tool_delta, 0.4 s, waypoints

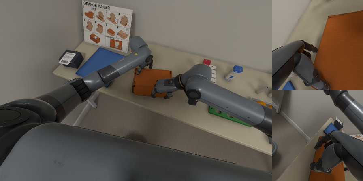R 124 519 266, 1 100 6, -97 0 25, 25, tips 17 18 124, 26 75 125, 6 44 75, -13 41 67. L 53 586 496, -21 96 -16, -70 -26 -66, 68, tips 18 9 122, 29 -105 124, 6 -44 75, -13 -40 66. Base. Camera 671, 0 87 50, 100 0 0

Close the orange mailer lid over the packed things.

R500500500500500500520t500485501i502516502m500510526r500501520 L500499501500501500498t501498501i500501500m500500499r500500500 B500500500
